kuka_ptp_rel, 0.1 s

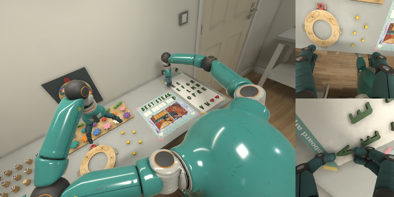R joints 109 53 -70 57 -91 91 58, 666 -247 1, -1 0 -100, -87 50 1, 36, tips 0 -27 130, 12 26 131, -12 26 131. L joints 106 101 -37 115 -60 115 -39, 385 339 235, 0 -1 -100, 0 -100 1, 126, tips 0 75 145, 12 -74 147, -12 -74 147. Torso joints 343. Base. Camera -43 298 717, 66 -30 -69, -55 -82 -17

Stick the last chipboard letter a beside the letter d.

R: GRIP(26.6)
